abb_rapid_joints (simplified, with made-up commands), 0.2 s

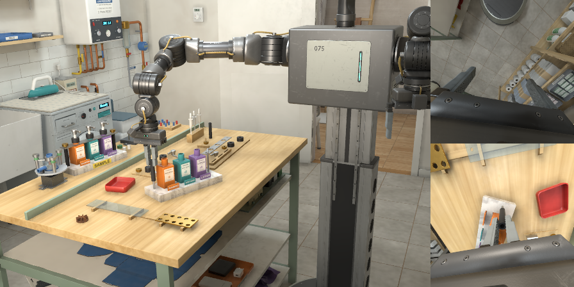R joints 99 68 -121 88 -67 4 -78, 450 -572 134, 0 1 -100, 12 -99 -1, 15. L joints 129 43 -120 129 -71 21 -165, 421 290 335, 0 0 -100, -39 92 0, 110. Torso joints 865. Base. Camera 1725 443 709, -82 -48 -30, -50 87 -3
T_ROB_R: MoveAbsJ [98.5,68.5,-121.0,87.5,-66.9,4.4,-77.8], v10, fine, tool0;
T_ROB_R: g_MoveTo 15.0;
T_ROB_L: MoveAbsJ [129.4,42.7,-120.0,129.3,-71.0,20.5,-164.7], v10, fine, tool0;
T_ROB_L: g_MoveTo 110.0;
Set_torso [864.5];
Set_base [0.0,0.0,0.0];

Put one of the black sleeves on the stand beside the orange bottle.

T_ROB_R: MoveAbsJ [95.6,67.7,-121.9,86.2,-63.2,4.1,-77.9], v150, fine, tool0;
T_ROB_R: g_MoveTo 9.6;
T_ROB_L: MoveAbsJ [129.5,42.7,-119.9,129.3,-71.0,20.6,-164.7], v10, fine, tool0;
Set_torso [863.7];
Set_base [-0.1,0.0,0.0];
